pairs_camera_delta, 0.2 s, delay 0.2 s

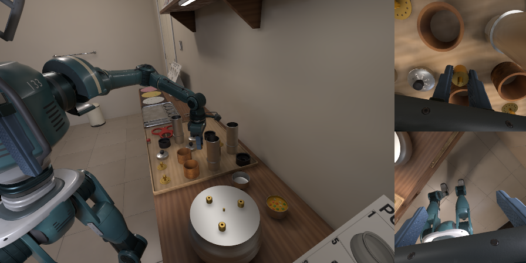R -211 67 161, 8 88 48, -31 48 -82, 110. L 13 61 847, 7 88 48, -23 48 -85, 24. Base. Camera 1364, -8 -87 -48

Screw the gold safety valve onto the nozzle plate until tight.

R: position x=+0 y=+0 z=+0 | L: position x=-11 y=-6 z=-101 rotation rx=-1.4 ry=-16.6 rz=-9.2 grip=-23 | base forward=+0 left=+0 turn_left=+0.0
